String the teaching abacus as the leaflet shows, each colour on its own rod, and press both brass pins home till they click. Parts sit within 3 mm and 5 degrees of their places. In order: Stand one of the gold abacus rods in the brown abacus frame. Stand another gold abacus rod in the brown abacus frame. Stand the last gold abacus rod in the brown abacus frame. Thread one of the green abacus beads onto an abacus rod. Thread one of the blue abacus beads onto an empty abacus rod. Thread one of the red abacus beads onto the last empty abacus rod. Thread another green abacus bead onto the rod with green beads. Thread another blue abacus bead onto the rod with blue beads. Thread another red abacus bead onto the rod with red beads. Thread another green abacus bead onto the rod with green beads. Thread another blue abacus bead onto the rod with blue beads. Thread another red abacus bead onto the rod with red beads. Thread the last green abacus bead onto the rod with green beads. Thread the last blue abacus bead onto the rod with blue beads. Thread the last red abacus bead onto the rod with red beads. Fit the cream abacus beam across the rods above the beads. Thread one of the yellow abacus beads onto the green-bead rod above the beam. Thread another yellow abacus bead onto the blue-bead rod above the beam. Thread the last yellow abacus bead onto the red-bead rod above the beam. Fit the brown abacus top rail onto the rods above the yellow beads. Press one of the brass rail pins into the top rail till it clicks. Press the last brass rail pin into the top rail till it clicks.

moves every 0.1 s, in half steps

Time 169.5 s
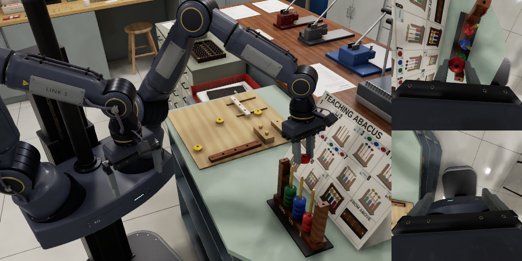C535 R453647410500600500422500437110e381558409 L563666439506599488410500456034e497571477

L500502399498522500500
L501506407500518500500
L502512439500512500500
L499516467498508498500
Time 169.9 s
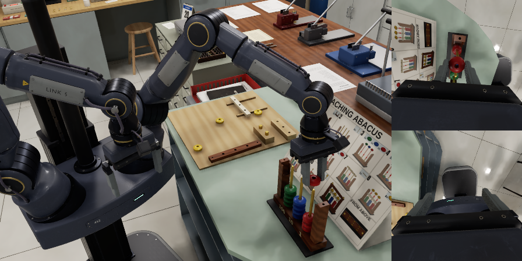C535 R453647410500600500422500437110e381558409 L564668420504599487405500468034e501577466

L499510492
L498502500500500500500
hold
hold
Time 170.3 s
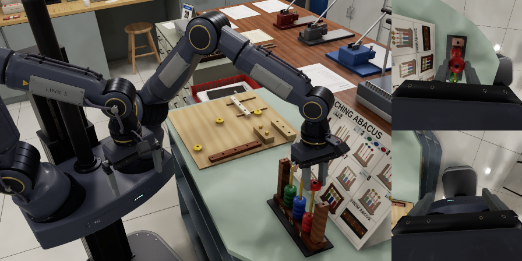C535 R453647410500600500422500437110e381558409 L564669419504599487405500469034e502577465

L498510502
L498524502e504508488
L498536502e507512485
L498546500
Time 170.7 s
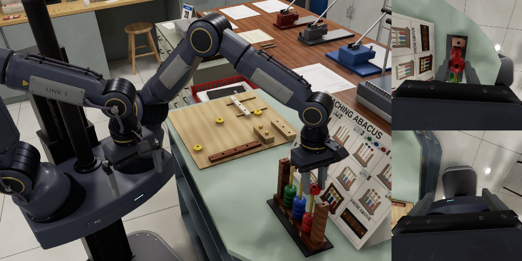C535 R453647410500600500422500437110e381558409 L564674419504599487405500469034e503579464

L498564502
L498576502
L498566502
L498546500498500498518
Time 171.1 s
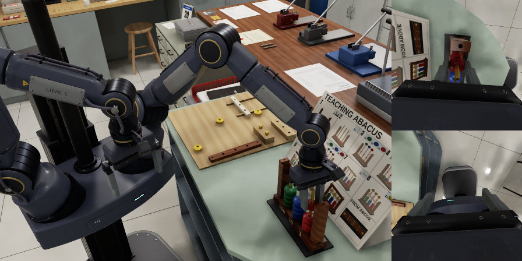C535 R453647410500600500422500437110e381558409 L564689419504599487405500469034e508585460

L496524501
L496506501500500500500
hold
hold
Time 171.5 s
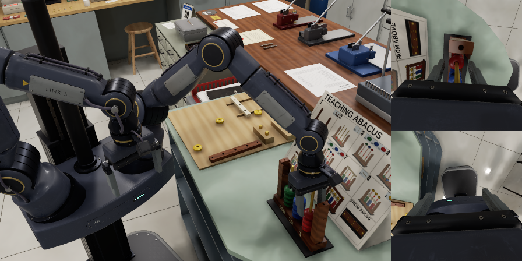C535 R453647410500600500422500437110e381558409 L564693419504599487405500469052e509586460

hold
hold
hold
L498474500
L498448502500500500488
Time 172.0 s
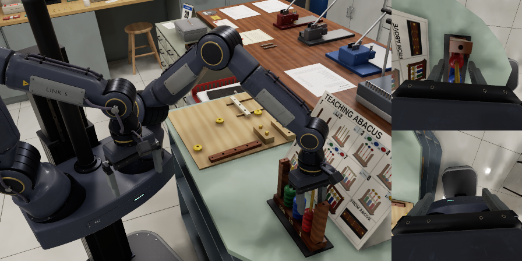C535 R453647410500600500422500437110e381558409 L564689419504599487405500469052e508585460

L497420504
L496406512502500500500
L493402529
L490412551
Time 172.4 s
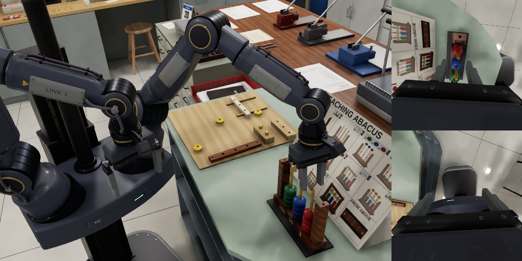C535 R453647410500600500422500437110e381558409 L563670424504599487405500469040e502577466

L485440577502500500500
L482466596
L483490607504498503500
L482508609
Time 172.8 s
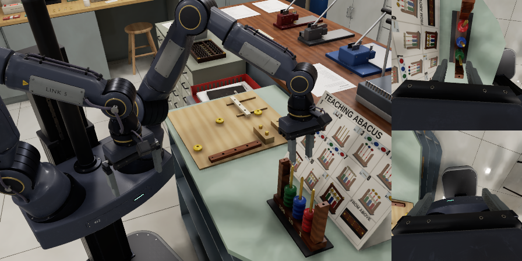C535 R453647410500600500422500437110e381558409 L560664442504599489405500469040e495569479

L481520606
L480524608502500500500
L481526604504500501500
L481530604
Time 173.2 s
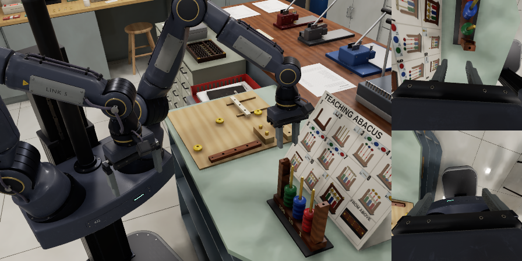C535 R453647410500600500422500437110e381558409 L556670468503599490405500469040e492567489

L481532604502498500500
L481532602504498501500
L481532604
L481532602502500500500
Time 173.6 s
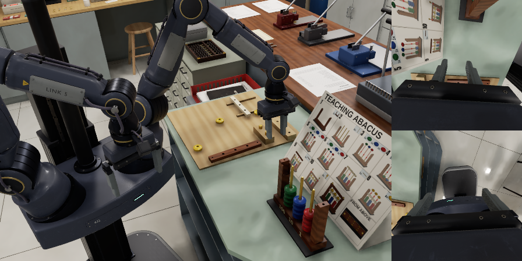C535 R453647410500600500422500437110e381558409 L552678490503600492405500468040e492567495

L481534602504500501500
L481534604
L483530603
L481530604502498500500e524518514
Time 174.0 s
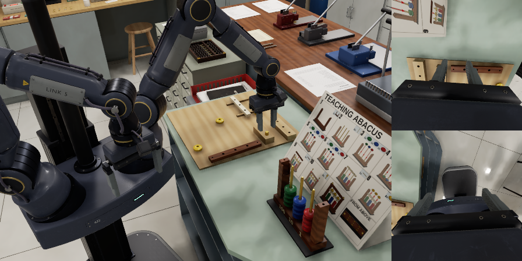C535 R453647410500600500422500437110e381558409 L548685513502600493405500468040e495570500

L481530604504498501500
L481528602
L481528606504500501500
L481526606
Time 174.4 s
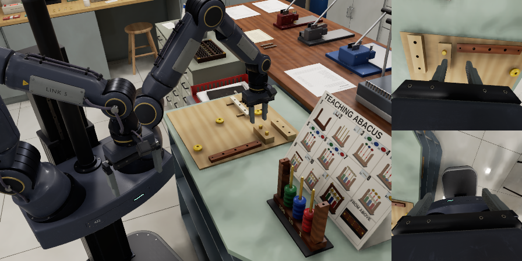C535 R453647410500600500422500437110e381558409 L544692536501600496406500467040e501575505

L481524604
L480524608502500500500
L481520602504500501500
L481518604
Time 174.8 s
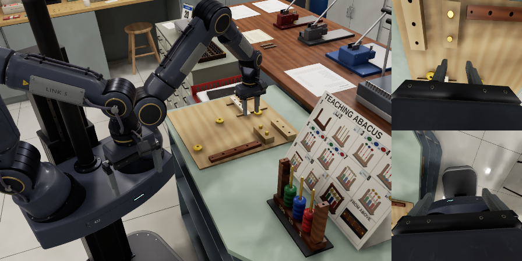C535 R453647410500600500422500437110e381558409 L541697559500600497406500467040e506583515

L483518605502498498500
L483516607502498498500
L481514606504500501500
L481512606
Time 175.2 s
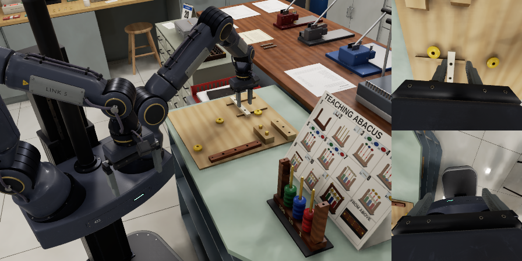C535 R453647410500600500422500437110e381558409 L537701583500600499406500467040e508593527

L482510598
L484510587
L488514559502498500500
L494516527
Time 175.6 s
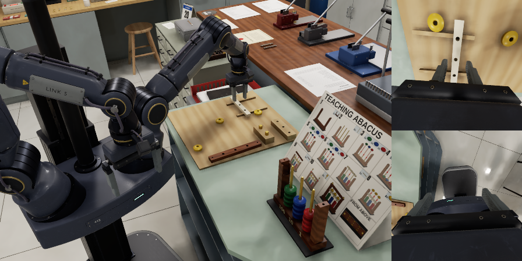C535 R453647411500600500422500437110e381558409 L534704598500600499406499466040e508604538

L496508510502500498500
L498500502
hold
hold
hold
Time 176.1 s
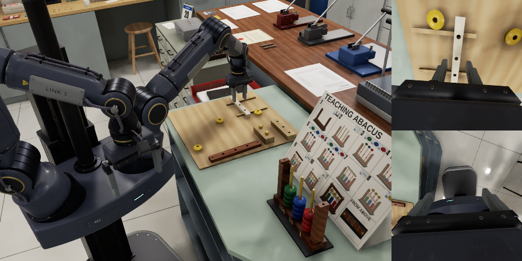C535 R453647410500600500422500437110e381558409 L534705599500600500406500466040e507605538

hold
hold
L500498498
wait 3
L498520500
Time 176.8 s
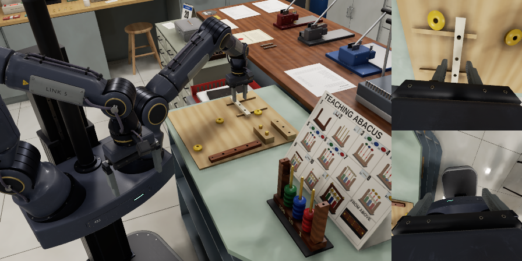C535 R453647410500600500422500437110e381558409 L534705599500600500406500466040e508605538

L500540500e513532506
L500544500
L498536500500500500460
L498520498
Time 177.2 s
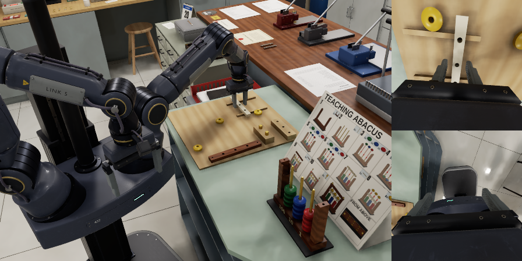C535 R453647410500600500422500437110e381558409 L534714599500600500406500466040e510611540

L498508498
hold
hold
hold
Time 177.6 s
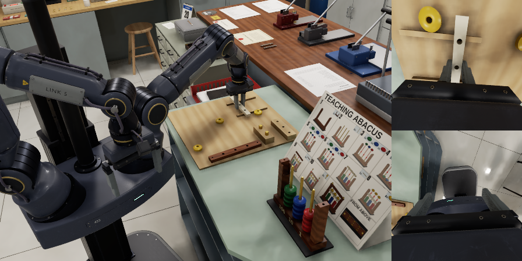C535 R453647410500600500422500437110e381558409 L534715599500600500406500466019e510612540

hold
hold
L498478498
L502458490
L506448464
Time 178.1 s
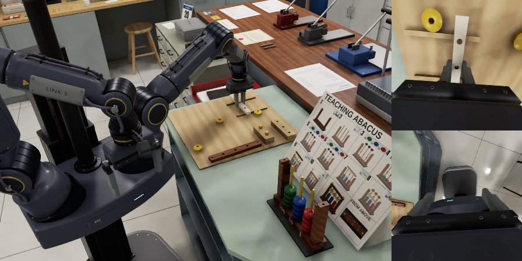C535 R453647411500600500422500437110e381558409 L535711598500600500406500466019e509608539

L510446437500502500500
L512448415
L513452405
L516458403
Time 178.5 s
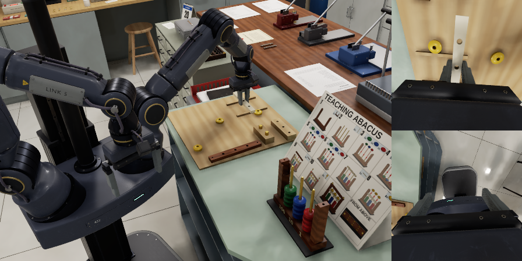C535 R453647410500600500422500437110e381558409 L537702584501600500406501467019e508594527

L516460399
L514464399
L517464395
L517466397
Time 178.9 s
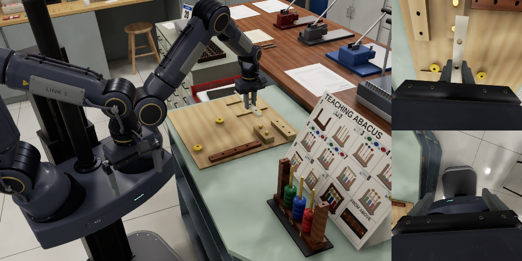C535 R453647410500600500422500437110e381558409 L542692559501600500406501467019e505581514

L516466399500502502500
L514468399
L517470397
L517470397e476472462
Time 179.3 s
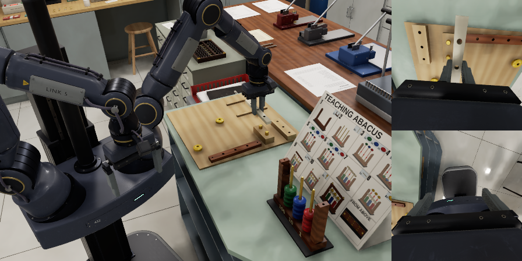C535 R453647410500600500422500437110e381558409 L546686537500600501405500468019e499573505

L514470399e477476466
L515472395
L517470395
L514472399498502500500
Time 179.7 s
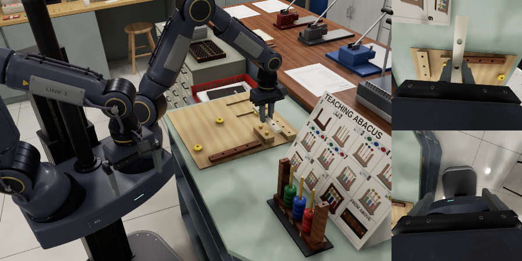C535 R453647410500600500422500437110e381558409 L550680514500600501405500468019e494569498

L515472395
L515474395
L517474395
L517474397
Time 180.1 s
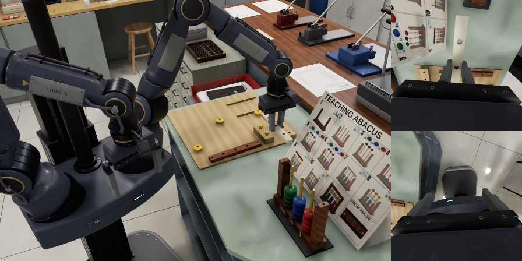C535 R453647410500600500422500437110e381558409 L554674492500600500405500468019e492567493

L517474395
L515476393
L515476397
L514478399500502500500
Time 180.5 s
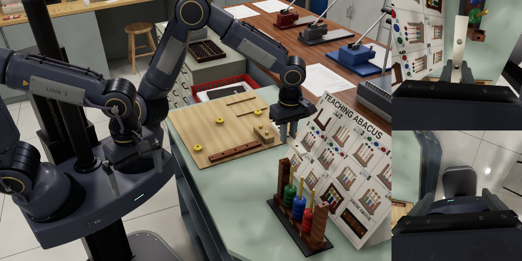C535 R453647410500600500422500437110e381558409 L558669468500600500405500468019e494568486

L515480397
L515482397
L514486403
L512496427
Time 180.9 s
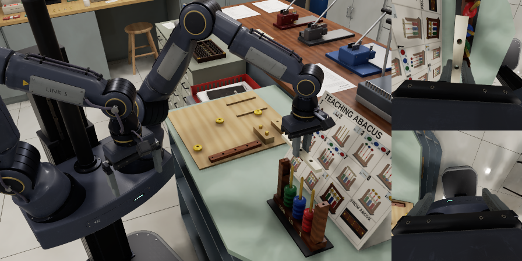C535 R453647410500600500422500437110e381558409 L562666446500600501405500469019e498572475

L505504454
L502502478
hold
L498498502
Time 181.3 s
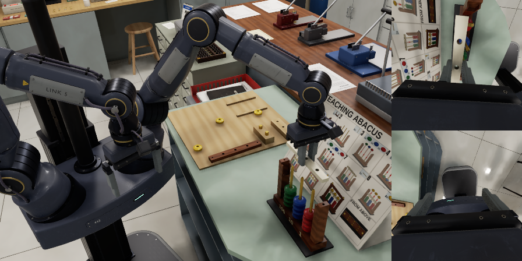C535 R453647410500600500422500437110e381558409 L563666440500600500405500469019e500574471

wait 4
L496498501
hold
hold
hold
L490500486497500504500
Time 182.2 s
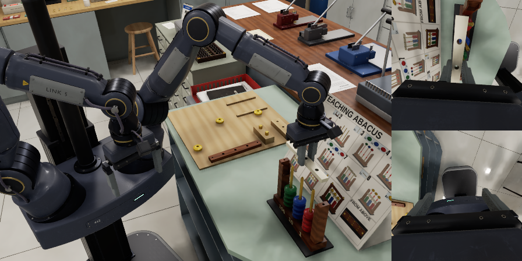C535 R453647410500600500422500437110e381558409 L563667440500600500405500469019e500574472

L484504471494500509500e507510483
L483510465494500509500
L484512463494500509500
L486518475495500505500
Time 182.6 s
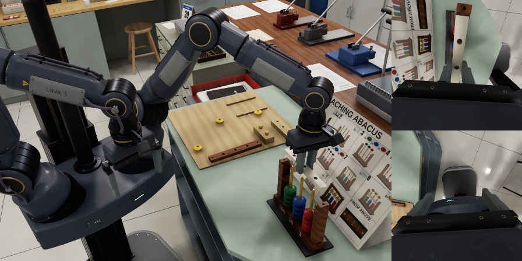C535 R453647410500600500422500437110e381558409 L560669433493600496405492469019e502576468

L492522489
L494520497
L496516499
L498514500
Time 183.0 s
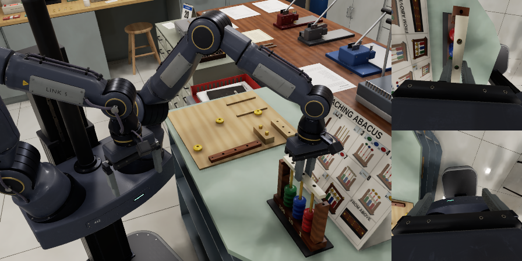C535 R453647410500600500422500437110e381558409 L559674431492600495405491469019e503578467

L498514500
L498508502
L497502504
L497500504
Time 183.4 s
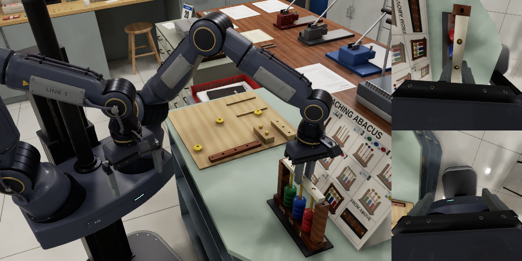C535 R453647410500600500422500437110e381558409 L560676431493600495405491469019e504579467

L496502501502500500500
L496504501504500501500
L496506501504500501500
L498506502
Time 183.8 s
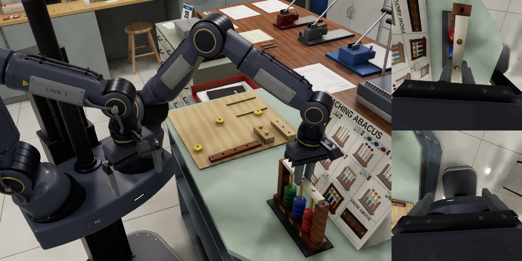C535 R453647410500600500422500437110e381558409 L559677431492600497405492469019e504579465

L498504502
hold
L500500502
hold
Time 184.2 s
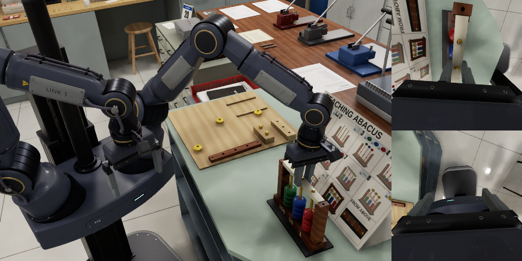C535 R453647410500600500422500437110e381558409 L560678431492600497405492469019e505580465

L500500502
L498502502
L498502502
hold
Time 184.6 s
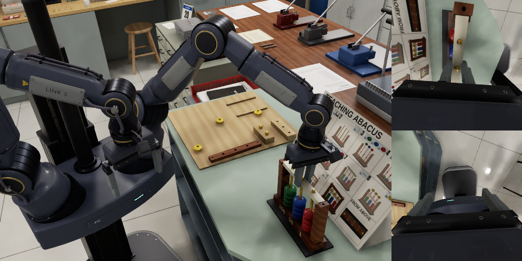C535 R453647410500600500422500437110e381558409 L560679431492600497405491469019e505580465

hold
L498504502500500498500
L498510502501500496500
L498516502503500492500
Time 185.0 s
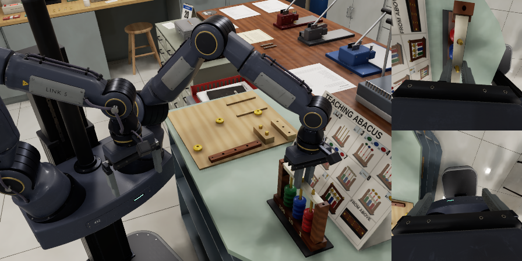C535 R453647410500600500422500437110e381558409 L560680431494600498405493469019e505580465

L498520502504502490500
L498524502504502490500
L498524502501500492500
L498520502501500496500
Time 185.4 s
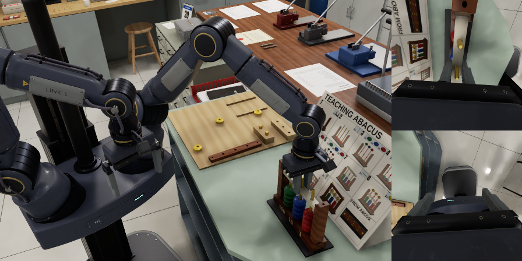C535 R453647410500600500422500437110e381558409 L560686431500600499405500469019e504580463

L498516502
L498512502
L498506502
L498502502
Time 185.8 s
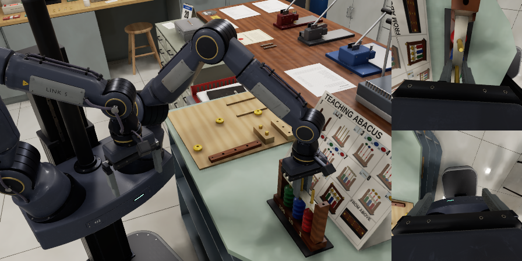C535 R453647410500600500422500437110e381558409 L560688431500600500405500469019e505582462

hold
hold
L498500502500500500521
hold
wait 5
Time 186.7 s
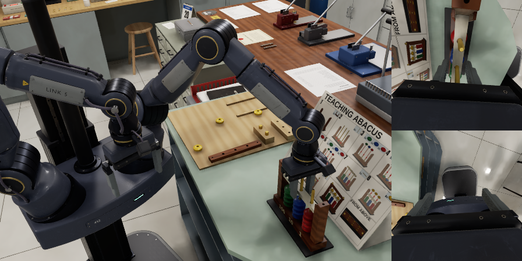C535 R453647410500600500422500437110e381558409 L560689432500600500405500469040e505582462

hold
L498484500
L498462500
L498434500
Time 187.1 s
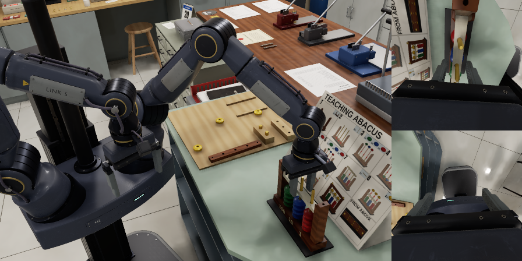C535 R453647410500600500422500437110e381558409 L560685432500600500405500469040e504580463

L498410500
L497406504
L496418513500496500500
L492444535500494500512
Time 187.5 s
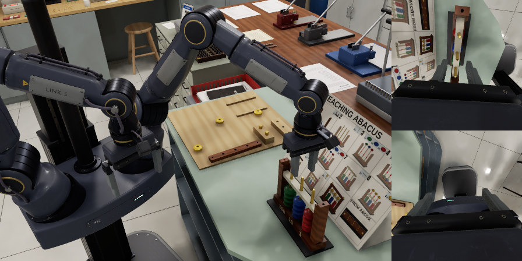C535 R453647410500600500422500437110e381558409 L560668432500600500405500469040e498574468

L489476565500492500500
L486502589500488500500
L482520600500486500500
L477530604502486500500
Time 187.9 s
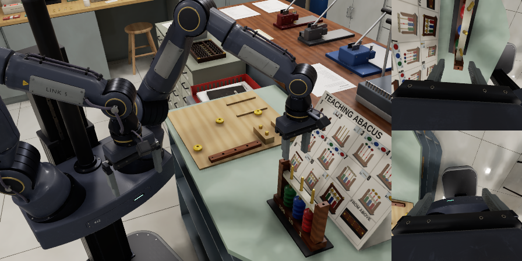C535 R453647410500600500422500437110e381558409 L557666450500600499408500461052e494569479

L477534606502484500500
L475536603500484500500
L473536601500484500500
L472536599500484500500
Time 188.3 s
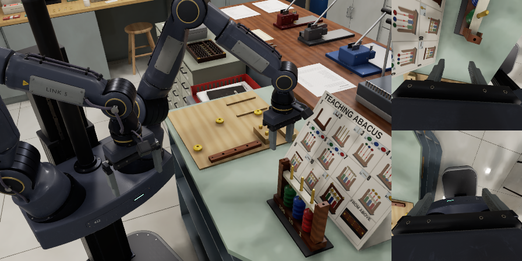C535 R453647410500600500422500437110e381558409 L552673470500600500413500451052e492567487

L469536600500484500500
L469536600500484500500
L467536602502482500500
L465534600502482500500
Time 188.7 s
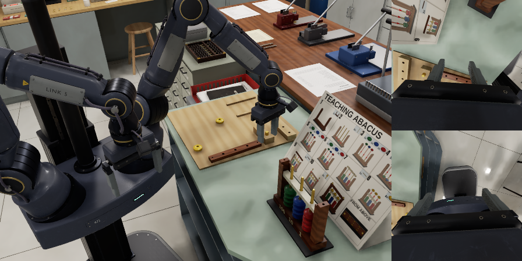C535 R453647410500600500422500437110e381558409 L545683495500600500421500439052e492567493

L466532598500484500500e508506515
L464532599500484498500e512510516
L462530599500482498500
L460528597500482500500
